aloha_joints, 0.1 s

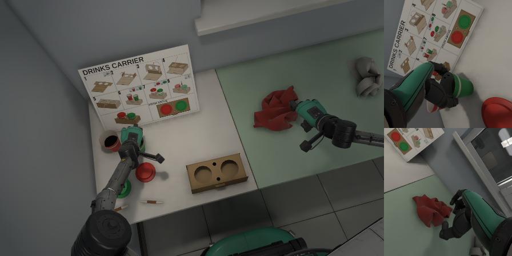R joints 100 69 -107 124 33 -52 62, 528 -219 172, 27 -10 -96, 94 24 24, 31, tips 16 15 107, 16 78 108, 6 43 74, -10 40 66, -21 39 60. L joints -60 137 23 80 45 -11 61, 637 385 78, 19 29 -94, -93 35 -8, 65, tips 15 -6 125, 24 -85 125, 6 -85 125, -10 -40 58, -21 -40 53. Torso joints 251. Base. Camera 189 211 1035, 42 -6 -90, -25 -97 -5
[-1.055, 2.392, 0.401, 1.402, 0.778, -0.188, 1.068, 0.67, 0.015, -0.006, 0.125, 0.024, -0.085, 0.125, 0.006, -0.085, 0.125, -0.010, -0.040, 0.058, -0.021, -0.040, 0.053, 1.754, 1.209, -1.875, 2.162, 0.575, -0.903, 1.077, 0.32, 0.016, 0.015, 0.107, 0.016, 0.078, 0.108, 0.006, 0.043, 0.074, -0.010, 0.040, 0.066, -0.021, 0.039, 0.060, 0.251, 0.000, 0.000, 0.000]

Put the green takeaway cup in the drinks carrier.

[-1.030, 2.397, 0.384, 1.418, 0.792, -0.190, 1.065, 0.52, 0.016, -0.018, 0.124, 0.024, -0.079, 0.125, 0.006, -0.081, 0.125, -0.010, -0.041, 0.057, -0.021, -0.041, 0.051, 1.754, 1.210, -1.875, 2.163, 0.575, -0.903, 1.077, 0.32, 0.016, 0.015, 0.107, 0.016, 0.078, 0.108, 0.006, 0.043, 0.074, -0.010, 0.040, 0.066, -0.021, 0.039, 0.060, 0.251, 0.000, 0.000, 0.000]
